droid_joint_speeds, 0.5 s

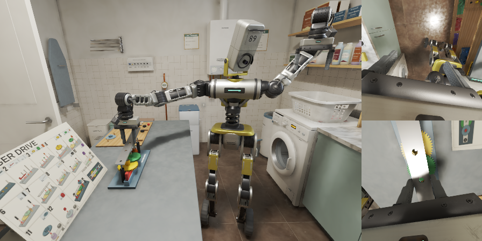R joints 78 47 -55 47 -114 102 -21, 544 -470 147, 0 0 -100, 27 -96 0, 40. L joints 24 141 12 103 149 -110 19, 229 332 466, 0 0 -100, 0 -100 0, 110. Torso joints 464. Base. Camera 1208 17 507, -90 -30 -32, -30 95 -3

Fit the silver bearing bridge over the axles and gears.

[-0.09, 0.00, 0.00, 0.01, 0.01, -0.09, 0.01, 1.00, 0.00, 0.00, 0.00, 0.00, 0.00, 0.00, 0.00, 0.00, 0.000, 0.000, 0.000, 0.000]
